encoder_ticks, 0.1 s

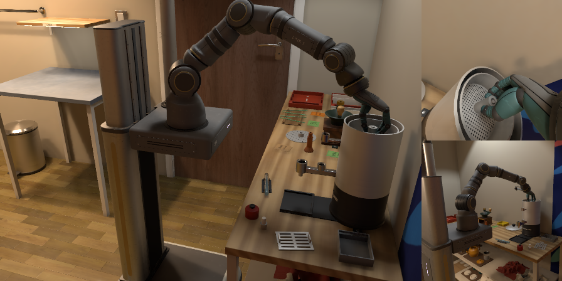R joints -21 39 -42 82 38 32 -18, 630 -83 269, 2 -1 -100, 97 -25 2, 14, tips 13 26 104, 20 52 105, 5 53 105. Torso joints 578. Base. Camera 500 -1077 661, -28 86 -42, 95 31 -1
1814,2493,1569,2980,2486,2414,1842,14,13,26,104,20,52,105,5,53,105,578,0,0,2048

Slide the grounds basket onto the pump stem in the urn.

1831,2509,1598,2999,2505,2374,1821,0,14,41,99,19,45,103,5,46,102,578,0,0,2048
